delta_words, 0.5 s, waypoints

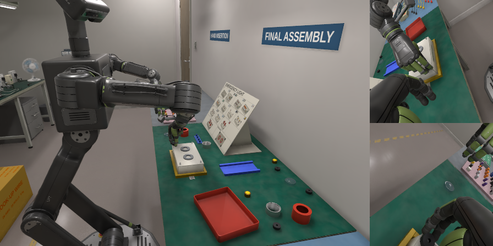R -57 499 999, 0 100 -1, -38 1 92, 14, tips 15 32 124, 25 61 125, 5 60 125, -10 40 61, -21 40 55. L -151 413 1192, 0 100 -1, -42 0 91, 61, tips 15 -9 125, 23 -85 126, 6 -84 125, -10 -40 66, -22 -39 60. Base. Camera 564, 0 37 93, 100 1 0

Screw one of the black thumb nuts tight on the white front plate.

R left 1 down 1 near 2 cw 28 close 13t503523491i497487495m500489495r500501496l500501497 L right 0 tipaway 0 open 1t500500500i500500499r500500500l500500500 B500500500
